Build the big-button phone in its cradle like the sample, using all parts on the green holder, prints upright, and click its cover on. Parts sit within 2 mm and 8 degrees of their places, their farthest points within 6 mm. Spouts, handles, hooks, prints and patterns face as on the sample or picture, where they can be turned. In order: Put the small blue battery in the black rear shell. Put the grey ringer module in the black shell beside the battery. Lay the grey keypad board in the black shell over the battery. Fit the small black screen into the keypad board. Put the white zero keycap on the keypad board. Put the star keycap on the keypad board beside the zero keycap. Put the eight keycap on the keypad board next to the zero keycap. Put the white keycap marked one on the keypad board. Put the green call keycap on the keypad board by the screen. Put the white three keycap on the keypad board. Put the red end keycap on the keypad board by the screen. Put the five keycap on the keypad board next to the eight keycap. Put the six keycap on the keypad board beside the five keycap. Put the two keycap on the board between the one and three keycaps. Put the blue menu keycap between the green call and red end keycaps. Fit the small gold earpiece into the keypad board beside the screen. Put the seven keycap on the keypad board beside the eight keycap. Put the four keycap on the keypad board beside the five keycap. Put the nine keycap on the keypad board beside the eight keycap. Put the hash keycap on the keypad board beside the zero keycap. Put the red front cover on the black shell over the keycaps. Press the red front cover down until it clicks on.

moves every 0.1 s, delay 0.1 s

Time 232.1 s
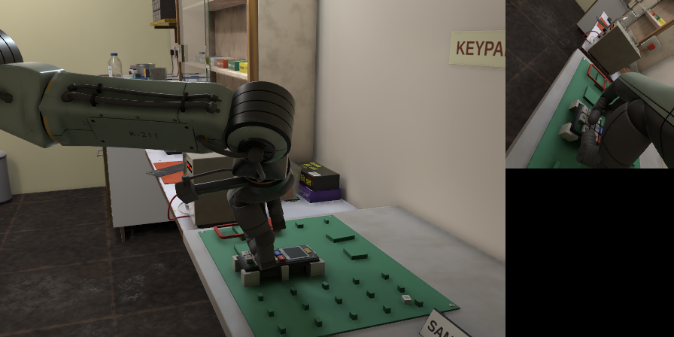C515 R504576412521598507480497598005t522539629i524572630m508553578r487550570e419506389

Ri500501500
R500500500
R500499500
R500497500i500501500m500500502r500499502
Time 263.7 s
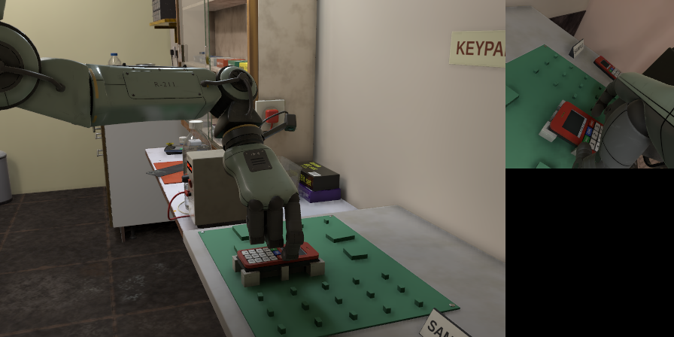C515 R509576418507600500531498405030t522522632i522590633m508553580r487550571e422506398

Rt500499500m500500506r500499506
Rm500500504r500499505
hold
Rt500501497i500498498m500500502
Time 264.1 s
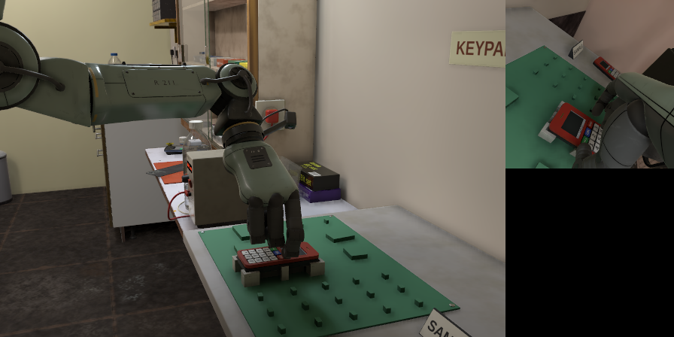C515 R509575418506600500531498405032t522521632i522592633m508552588r487548579e421506398

Rt501505497i501495498
Rt501508498i501492498
Rt500509499i500496499
Ri500496500
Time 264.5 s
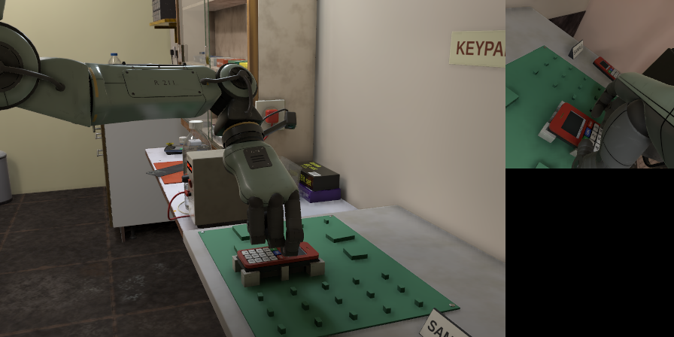C515 R509575418506600500531498405022t522527629i523585631m508552590r487548579e421506398

Rt500497500
Rt500496500i501495499m500500498r500500498
Rt500499500i500498500m500501500r499500500
Rt500504500i500499500r500500501
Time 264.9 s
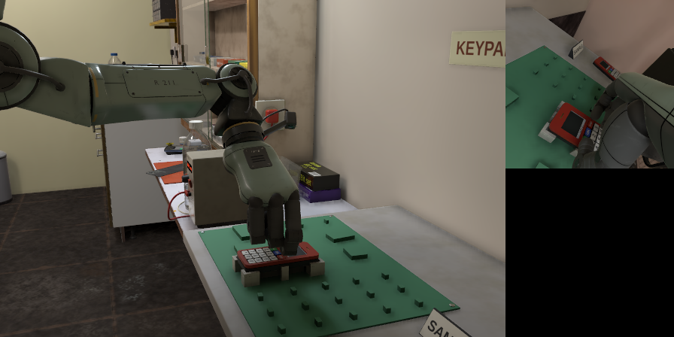C515 R509575418506600500531498405020t522528629i523581630m508552589r487548579e421506398

Rt500501500i500499500m500500501r500500501
Rt500502499i500496499m500499497r500501498
R503501500499500501500t500502500i500501500m500499500r500501500
R506502501499501503500t500502500i500499500m499500500
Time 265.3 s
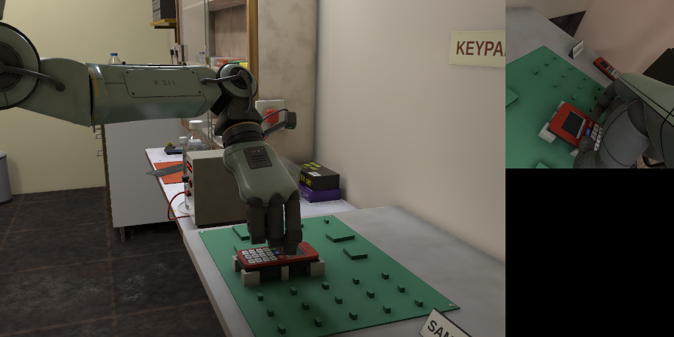C515 R509575418506600499531498405016t522531628i523579630m508552588r486549578e421506398

R508502502499501504500i500502500m500500502r500499501
R508503502499501504500i500501500
R505504501
R501506500500500501500
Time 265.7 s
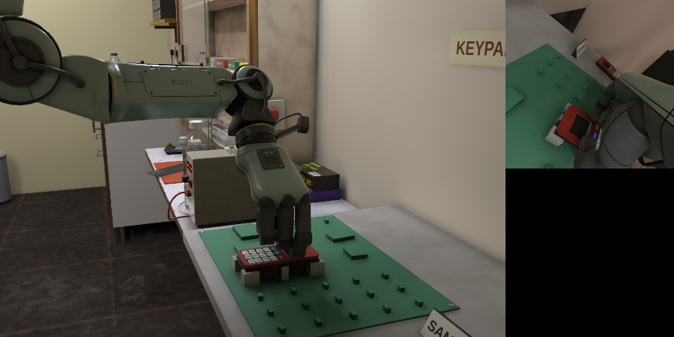C515 R513576419501600498530498405015t522532628i523581630m508552590r487548579e427505401

R500507500
R500508500
R500511500i500500501
R500513500t501499501
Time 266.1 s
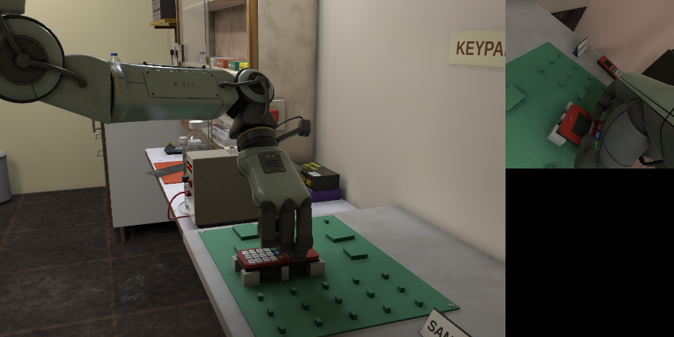C515 R513578419501600498530498405015t522533628i523581629m508552590r486548579e428504402

R500515499t501501501m500500499
R500518499t501503501i500497501m500500497r500501497
R500521499m500499496r500500496
R500523499m500500496
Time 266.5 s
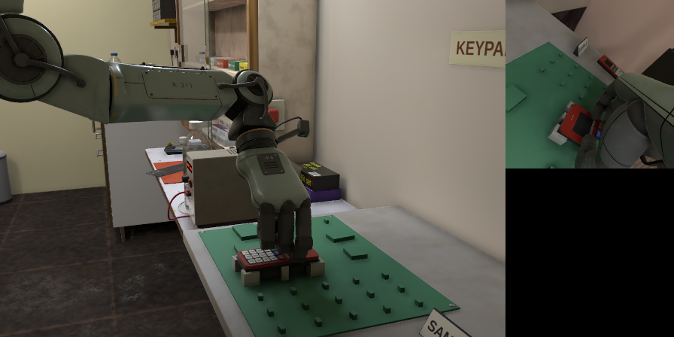C515 R513578419502600499530498405014t521533626i523581628m508552588r486549578e428504402

R499523498m500500496r500500497
Rm500500496r500500497
hold
R499521498m500500496r500501497
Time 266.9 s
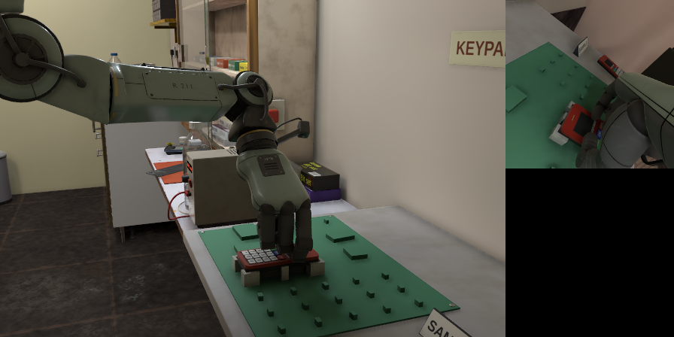C515 R513579419503600499529498404012t521535624i524580627m508552582r487548573e429504403

R498516499
R497510499
R497504499m500501498r500501498
R497498499t501497503m500501499r500501499
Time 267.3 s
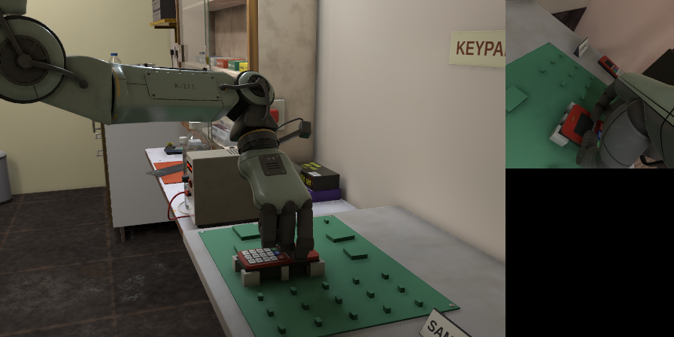C515 R513578419502600498530498405008t522538625i524577627m508552579r486550571e428504402

R498493499t500496502m500501501r500501500
R499489499m500500503r500500502
Rt500496501i500503501m500500507r500499507
R500498500m500500507
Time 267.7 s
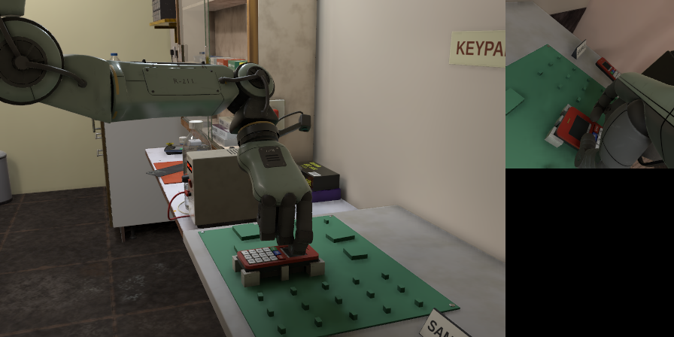C515 R512575419501600498530498405013t522534628i523579630m508553581r486550571e427505402

Rm500500507r500499506
Rm500500505r500499504
R500499500
R499494500
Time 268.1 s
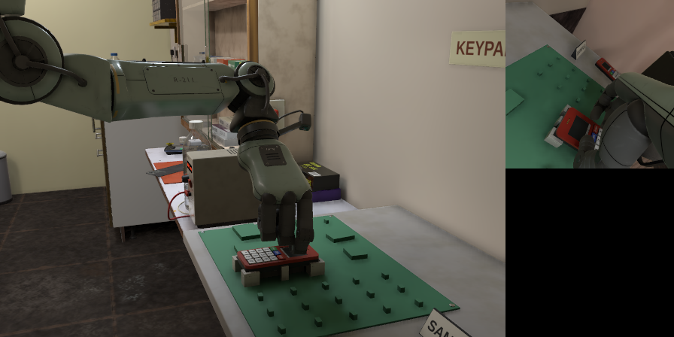C515 R513575419500600498530498405016t522532629i523581630m508553589r487548579e427505402

R498488499t500498500i500502500
R496480499t500495500i499505500
R492474498t499491500i498508500
R484470495t497490506i497510505
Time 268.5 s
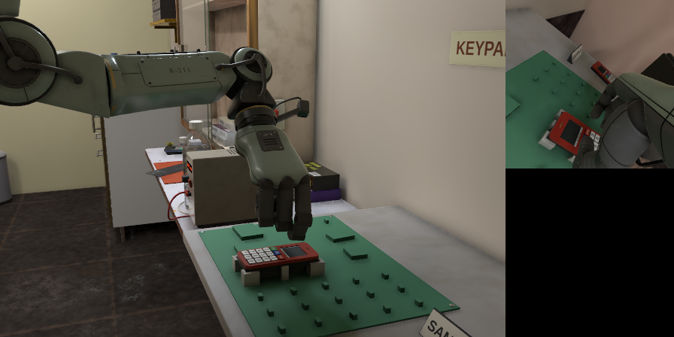C515 R511568418501600498530498405022t522528629i523585631m508553590r487548580e426505401

R476469493t497492507i498507506
R472476492
R473485492
R479493493
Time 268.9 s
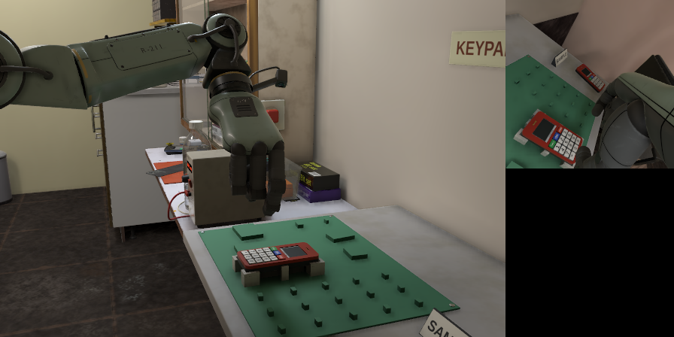C515 R501556415501600498530498405036t519519635i520593636m508553590r487548580e418506396

R486498495
R493500498t501500500
hold
hold
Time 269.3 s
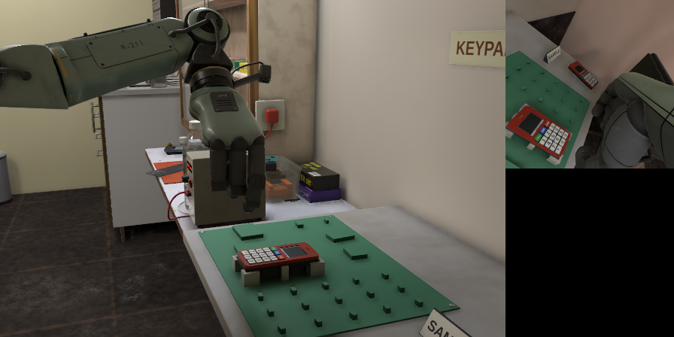C515 R496555414501600498530498405035t520519636i520593637m508553590r487548580e413507392

hold
hold
hold
hold
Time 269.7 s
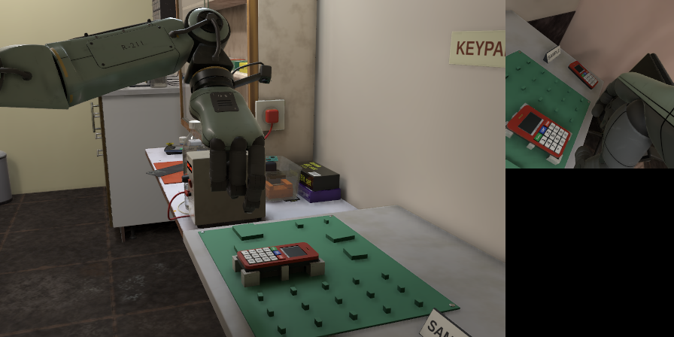C515 R496555414501600498530498405035t520519636i520593637m508553590r487548580e413507392

hold
hold
hold
hold
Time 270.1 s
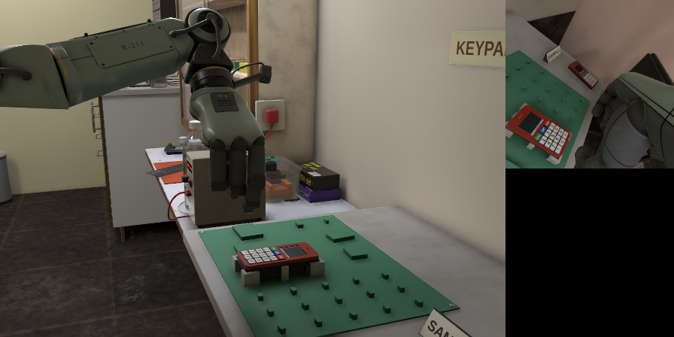C515 R496555414501600498530498405035t520519636i520593637m508553590r487548580e413507392

done
